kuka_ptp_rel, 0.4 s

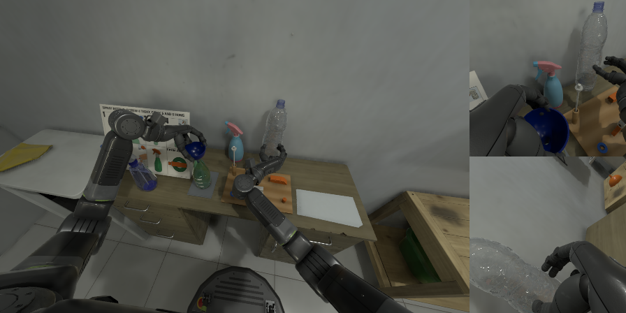R joints 30 -2 -48 81 110 86 -10, 587 -81 161, 100 0 0, 0 -100 0, 43, tips 15 18 124, 24 77 125, 6 75 125, -10 40 66, -22 40 59. L joints 35 36 -8 111 67 -86 27, 479 194 216, -11 -50 -86, -97 25 -2, 63, tips 14 -7 124, 24 -84 126, 6 -87 125, -10 -43 56, -22 -42 51. Torso joints 271. Base. Head 7 44. Camera 102 12 610, 68 9 -73, 12 -99 -1

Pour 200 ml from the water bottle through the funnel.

R: GRIP(96.0)
R: SET_thumb({thumb_x -0.1, thumb_y -48.0, thumb_z -18.9})
R: SET_index({index_x -2.8, index_y 46.0, index_z -18.5})
R: SET_middle({middle_x -2.1, middle_y 50.7, middle_z -16.1})
R: SET_ring({ring_x -4.1, ring_y 83.3, ring_z 41.3})
R: SET_little({little_x -9.7, little_y 76.0, little_z 33.1})
L: GRIP(47.9)
